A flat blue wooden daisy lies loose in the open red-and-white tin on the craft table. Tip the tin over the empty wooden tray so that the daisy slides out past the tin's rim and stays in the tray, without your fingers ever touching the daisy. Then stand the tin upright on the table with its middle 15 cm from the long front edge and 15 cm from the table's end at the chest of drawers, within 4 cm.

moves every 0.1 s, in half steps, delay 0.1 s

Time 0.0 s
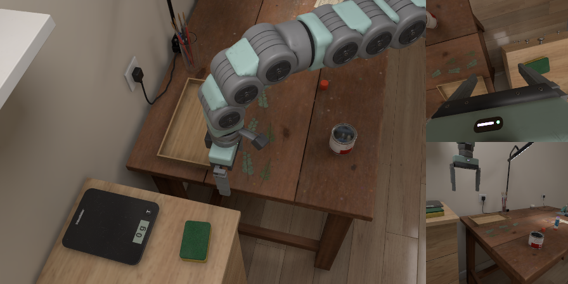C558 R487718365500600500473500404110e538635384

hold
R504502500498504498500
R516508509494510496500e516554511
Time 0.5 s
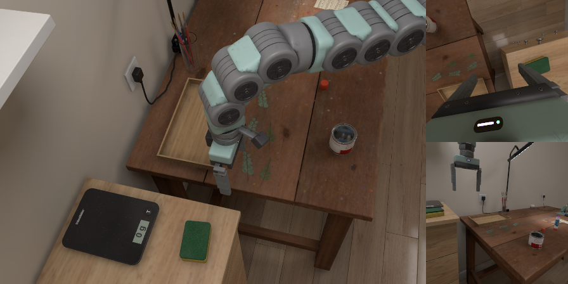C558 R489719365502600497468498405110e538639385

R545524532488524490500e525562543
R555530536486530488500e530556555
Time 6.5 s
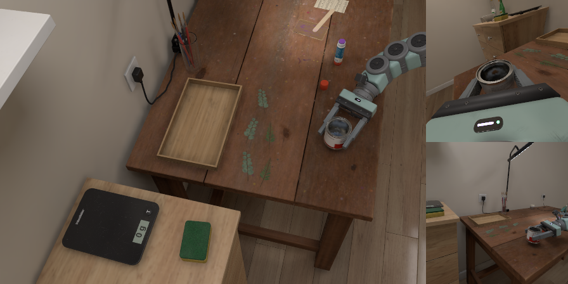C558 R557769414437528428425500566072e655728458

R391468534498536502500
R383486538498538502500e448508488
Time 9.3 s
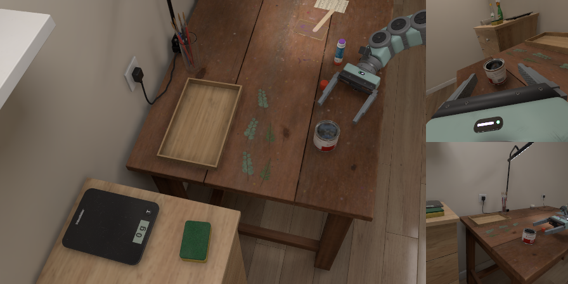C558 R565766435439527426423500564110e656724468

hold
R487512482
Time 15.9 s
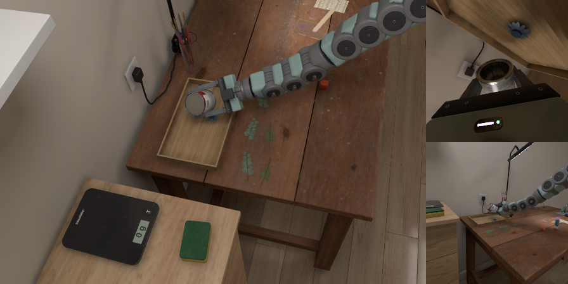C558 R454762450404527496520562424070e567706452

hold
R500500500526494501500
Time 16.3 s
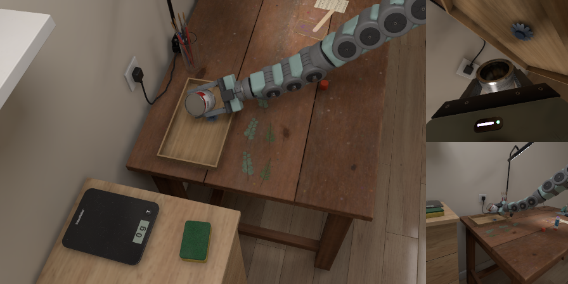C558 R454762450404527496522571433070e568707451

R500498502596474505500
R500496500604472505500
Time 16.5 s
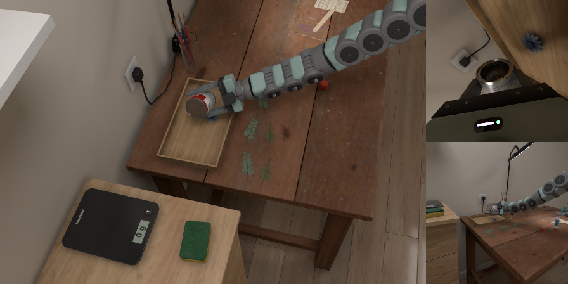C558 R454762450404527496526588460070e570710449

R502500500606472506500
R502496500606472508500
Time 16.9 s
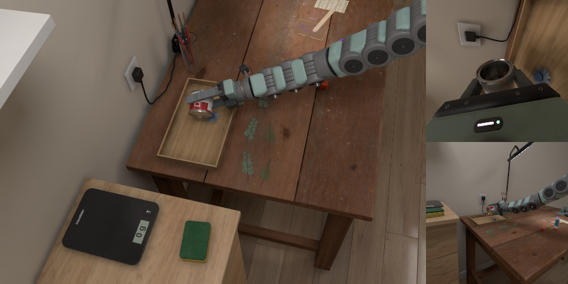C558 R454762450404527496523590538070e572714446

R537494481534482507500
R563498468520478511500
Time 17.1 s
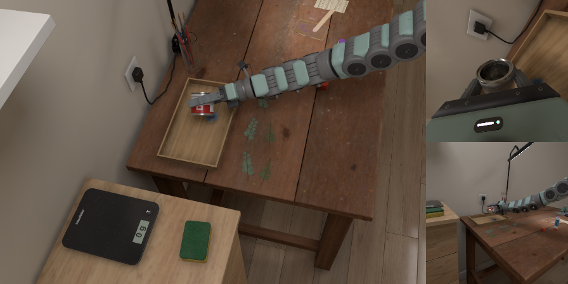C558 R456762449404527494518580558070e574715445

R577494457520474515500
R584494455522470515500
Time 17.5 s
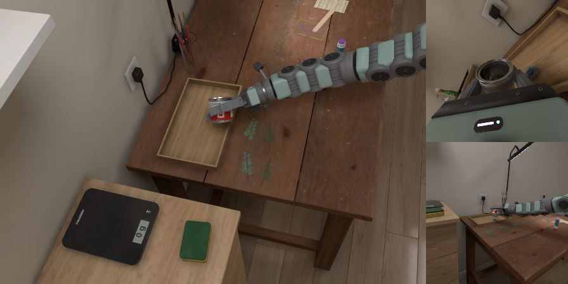C558 R471761440404521480500569572070e591724446

R586500455520468515500
R583498457520468515500e563514528
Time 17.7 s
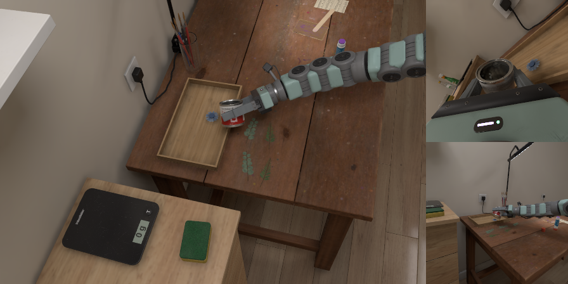C558 R480761435406519472489563577070e599727447

R583498457522468515500
R584500455522468515500
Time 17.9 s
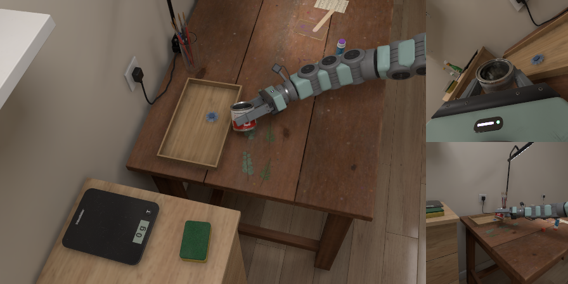C558 R489760431409517463478556580070e606728450

R585502457520470513500
R585500457520468513500
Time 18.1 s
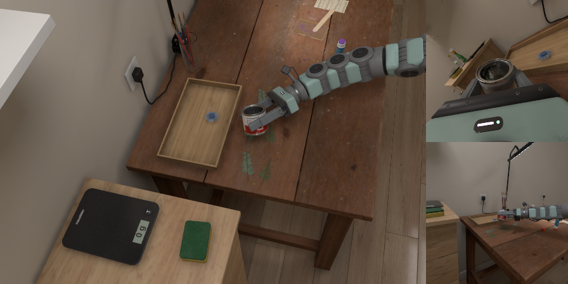C558 R498760426412517455467547582070e613729452

R583502457522468513500
R585504459520468513500
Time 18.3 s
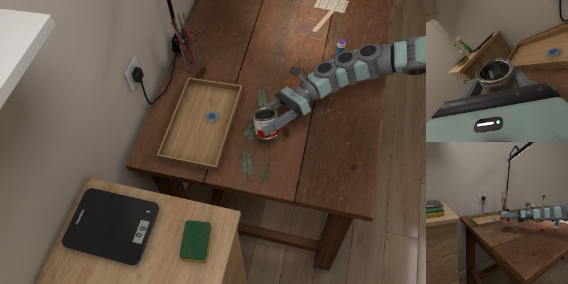C558 R507760421417517447456539581070e619730454

R585500457520468513500
R585502459522468513500
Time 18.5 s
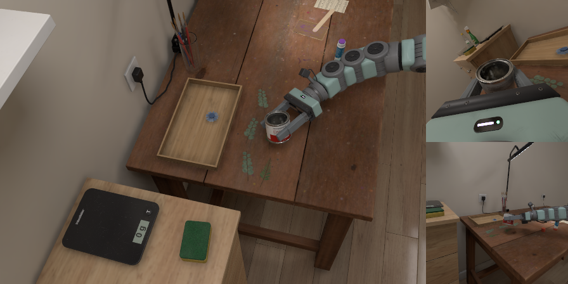C558 R515760417423518439445530578070e624730456

R587504457522468513500e541490521
R585502459520470513500e537488521
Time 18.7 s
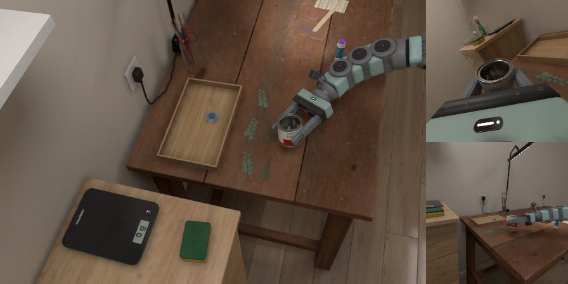C558 R525761412429521433436520574070e629729457

R585508461520470511500
R587518459520472511500
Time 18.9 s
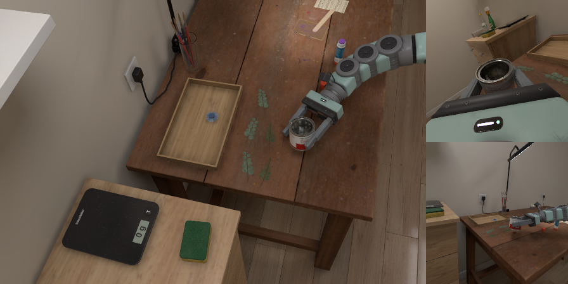C558 R531761409433522429430513570070e633727460

R583524461518474509500
R569540468510482504500
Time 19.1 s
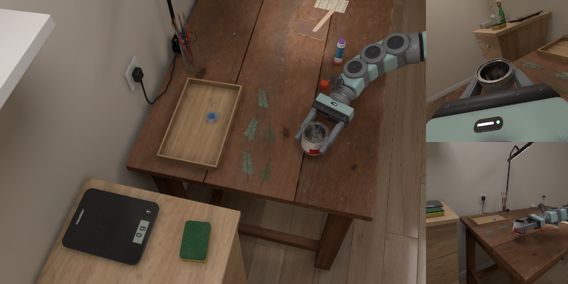C558 R542763403441526424421502562070e638726460

R551556478
R528556487
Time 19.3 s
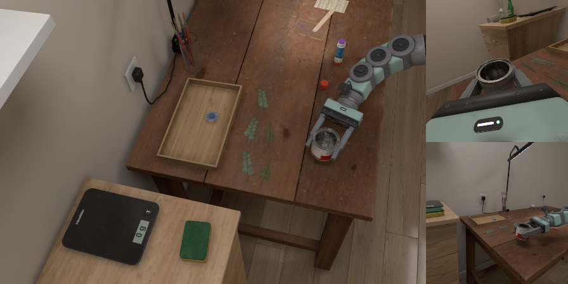C558 R549768400445528421418499557070e641727460

R516546493
R506534498
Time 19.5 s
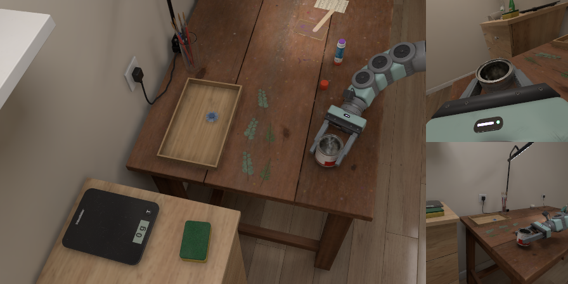C558 R552773399445527421418500557070e643730457

R504524500
hold
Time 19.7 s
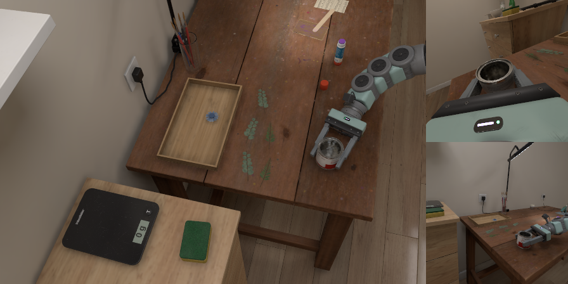C558 R552777399445528421418500557070e643731455

hold
hold
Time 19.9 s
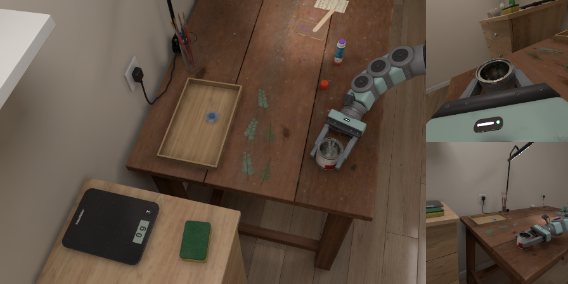C558 R552777399445528421418500557070e642732455

R502502500498500500522
hold
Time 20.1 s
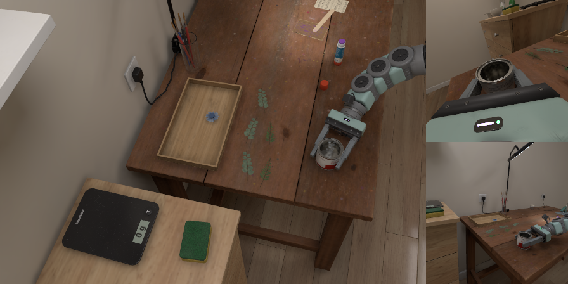C558 R552777399445528421418500557070e642732455

R500502500
hold
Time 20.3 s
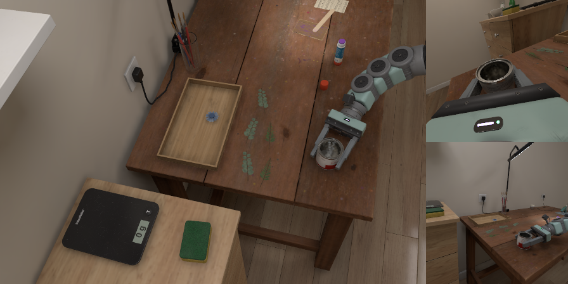C558 R552777399445527421418500557070e642732455

hold
hold
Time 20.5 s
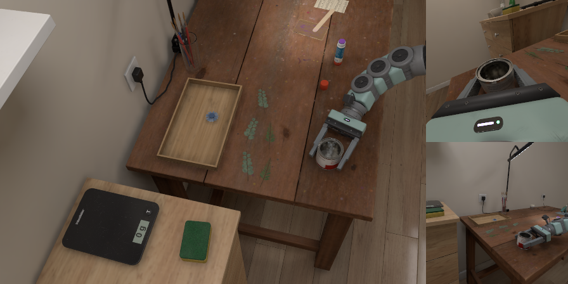C558 R552778399445528421418500557083e642732455

hold
hold
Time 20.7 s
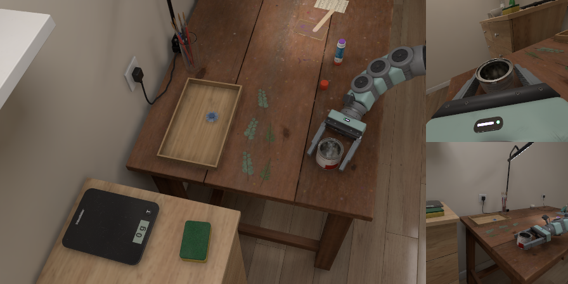C558 R552777399445527421418500557092e642732455

R508492510500500500518
R521478529
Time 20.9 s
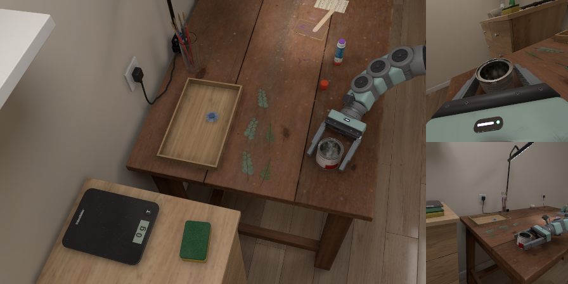C558 R552777399445527421418500557092e642732455

R532460549e541472539
R540438559e550460552
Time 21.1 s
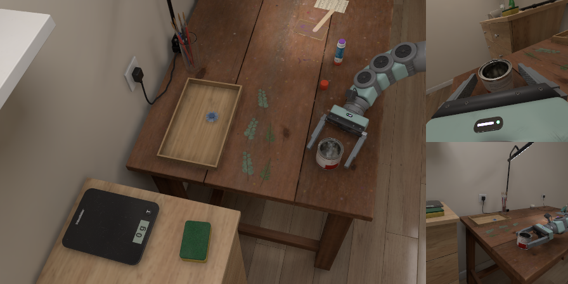C558 R555774403445528421418500557110e645731457

R538418559e552450550
R532404549500500502500e547444544
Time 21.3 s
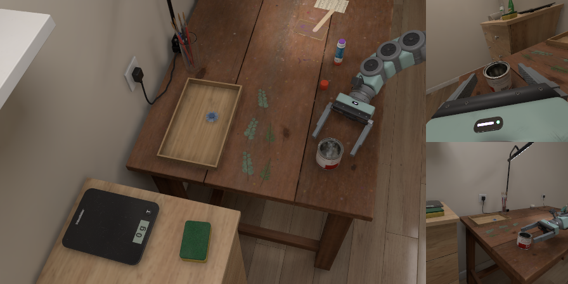C558 R558769408445528421418500557110e650726462

R525410535498500502500e535446535
R515428523
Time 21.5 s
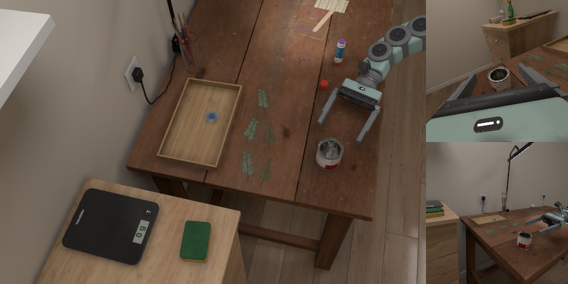C558 R563757414445529422418500558110e655720467

R508452514
R502478508
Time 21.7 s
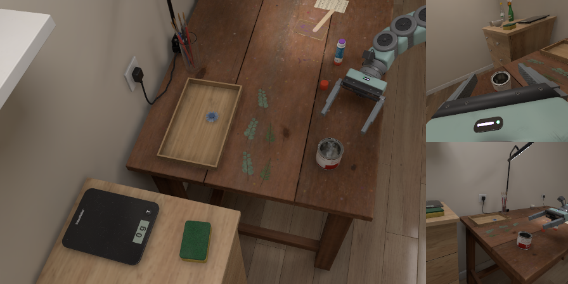C558 R564750416445529422418500558110e658715470

hold
R498498500
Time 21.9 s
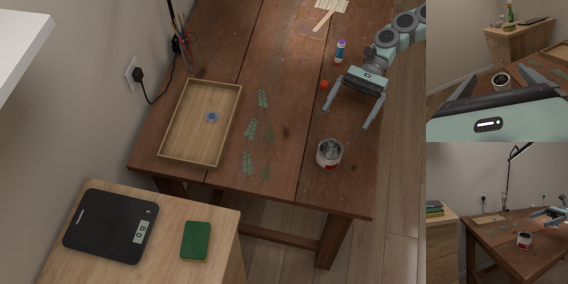C558 R565749416445528422418500558110e659713471

hold
hold
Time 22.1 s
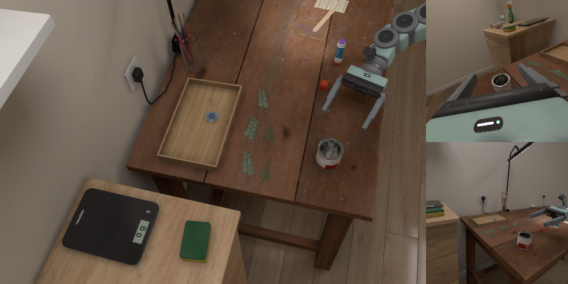C558 R565749416445528421418500557110e659714471

hold
hold
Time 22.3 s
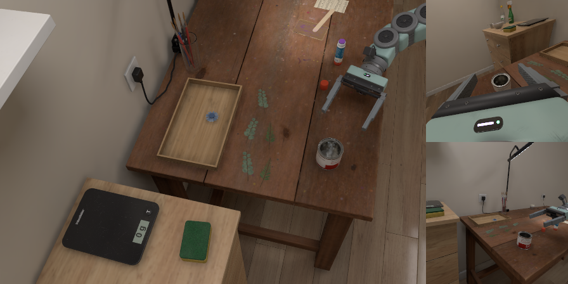C558 R565749416445528421418500557110e659714470

hold
hold
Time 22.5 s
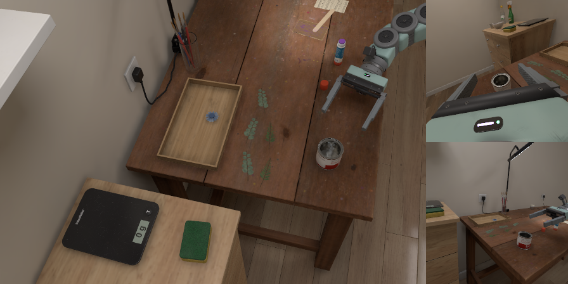C558 R565749416445528421418500557110e659714470

hold
hold
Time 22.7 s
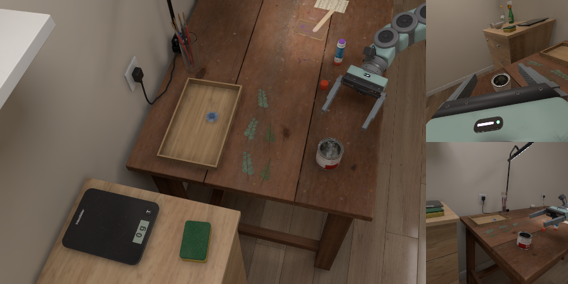C558 R565749416445528421418500557110e659714470

done
